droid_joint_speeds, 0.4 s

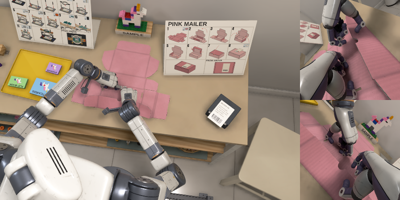R joints 16 18 -45 103 3 -64 32, 499 -31 25, 9 4 -99, 94 32 10, 22, tips 22 22 104, 16 74 108, 6 44 74, -10 40 66, -21 39 60. L joints 33 15 -36 68 62 -71 -65, 553 67 -4, 2 0 -100, -10 100 0, 21, tips 13 -22 105, 17 -72 105, 6 -44 73, -10 -41 64, -22 -40 58. Torso joints 754. Base. Camera 48 -254 1330, 34 8 -94, 23 -97 0

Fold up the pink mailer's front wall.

[0.16, 0.27, -0.10, 0.41, 0.65, -0.26, -0.46, 0.74, -0.008, -0.004, 0.002, 0.000, 0.000, 0.000, 0.000, 0.000, 0.000, 0.000, 0.000, 0.000, 0.000, 0.000, 0.000, -0.02, 0.02, 0.00, 0.05, 0.00, 0.00, 0.02, 0.75, 0.000, 0.000, 0.000, 0.000, 0.000, 0.000, 0.000, 0.000, 0.000, 0.000, 0.000, 0.000, 0.000, 0.000, 0.000, 0.000, 0.000, -0.001, 0.000]
